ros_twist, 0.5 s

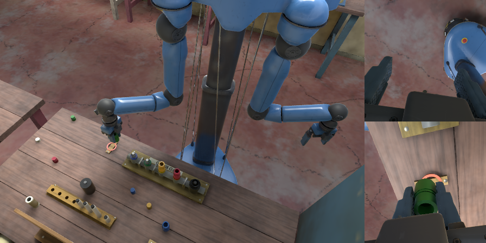R 261 -463 115, 0 -1 -100, 96 -28 0, 32. L 105 500 142, 0 0 -100, 26 -97 0, 94. Base. Camera 884 -41 1135, -61 -9 -79, -18 98 3

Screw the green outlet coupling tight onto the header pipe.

right_twist: {linear: {x: 0.084, y: 0.199, z: 0.047}, angular: {x: 0.01, y: 0.00, z: 0.61}}
right_gripper: {position: 0.000}
left_twist: {linear: {x: 0.000, y: 0.000, z: 0.000}, angular: {x: 0.00, y: 0.00, z: 0.00}}
left_gripper: {position: 0.094}
cmd_vel: {linear: {x: 0.000, y: 0.000}, angular: {z: 0.000}}
